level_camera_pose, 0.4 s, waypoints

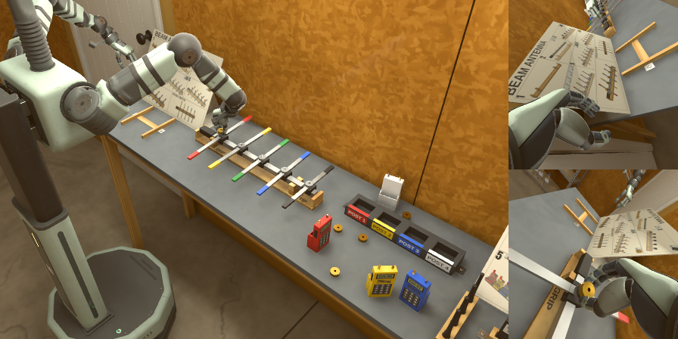R -135 939 1324, 1 100 1, -54 -1 84, 18, tips 11 24 104, 20 54 105, 5 53 104, -8 34 49. L -560 900 1749, 0 100 0, -98 0 22, 35, tips 13 -16 104, 20 -63 105, 6 -64 106, -8 -34 56. Base. Camera 1031, -1 65 76, 100 2 0
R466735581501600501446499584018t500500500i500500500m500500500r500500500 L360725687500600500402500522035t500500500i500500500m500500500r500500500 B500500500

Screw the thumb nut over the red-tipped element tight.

R467735581500600501530499595003t505513496i498492498m499495498r500501499 Lt500499500
